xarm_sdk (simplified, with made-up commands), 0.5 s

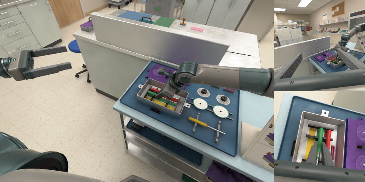R 599 57 38, 20 36 -91, 97 -18 14, 15. L 448 437 306, 72 -69 -7, -69 -72 4, 128. Base. Camera 128 28 600, 62 21 -76, 32 -95 0
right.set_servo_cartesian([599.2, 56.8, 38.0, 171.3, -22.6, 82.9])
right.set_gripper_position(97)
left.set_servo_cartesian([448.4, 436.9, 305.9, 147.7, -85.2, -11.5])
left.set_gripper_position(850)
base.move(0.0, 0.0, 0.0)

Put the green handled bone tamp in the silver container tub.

right.set_servo_cartesian([599.4, 56.7, 37.8, 171.3, -22.7, 82.9])
right.set_gripper_position(197)
left.set_servo_cartesian([448.2, 436.8, 305.9, 148.4, -85.3, -12.1])
